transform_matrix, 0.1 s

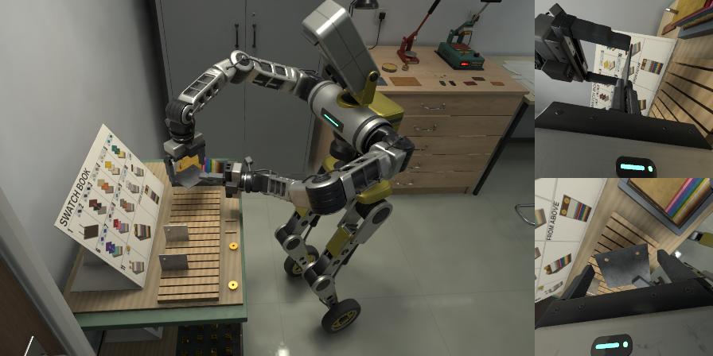R 568 -105 169, -1 0 -100, -93 -38 1, 110. L 531 -66 152, 84 -54 0, 0 0 -100, 2. Base. Camera 801 786 915, -39 -65 -65, -88 47 5
right matrix: 0.379 -0.925 -0.007 0.568 -0.925 -0.379 -0.001 -0.105 -0.001 0.007 -1.000 0.169; gripper: 0.110
left matrix: -0.544 0.004 0.839 0.531 -0.839 0.000 -0.544 -0.066 -0.002 -1.000 0.003 0.152; gripper: 0.002
base: 0.000 0.000 0.000

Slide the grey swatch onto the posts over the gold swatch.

right matrix: 0.373 -0.928 0.002 0.569 -0.928 -0.373 -0.003 -0.104 0.003 -0.001 -1.000 0.162
left matrix: -0.543 0.001 0.840 0.530 -0.840 -0.003 -0.543 -0.067 0.002 -1.000 0.003 0.153; gripper: 0.000
